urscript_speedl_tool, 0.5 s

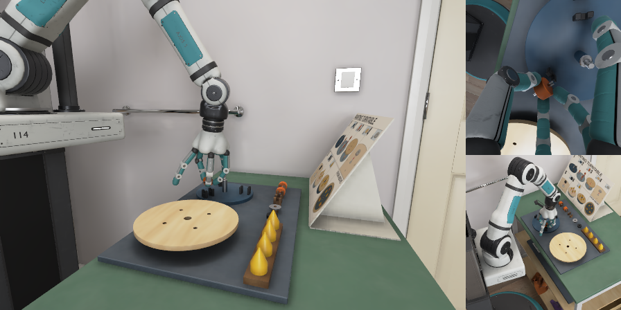R -72 211 710, -11 99 13, 67 17 -73, 25, tips 0 -19 146, 90 -29 145, 12 17 146, -12 17 147, -90 -29 145. Base. Camera 288, 0 19 98, 100 0 0

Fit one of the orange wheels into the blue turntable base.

speedl(in_tool([-0.002, 0.000, 0.009, 0.00, 0.00, 0.00]), a=5)
rq_move(239)
set_thumb([0.000, 0.000, 0.000])
set_index([0.000, 0.000, 0.000])
set_middle([0.000, 0.000, 0.000])
set_ring([0.000, 0.000, 0.000])
set_little([0.000, 0.000, 0.000])
set_base([0.000, 0.000, 0.000])
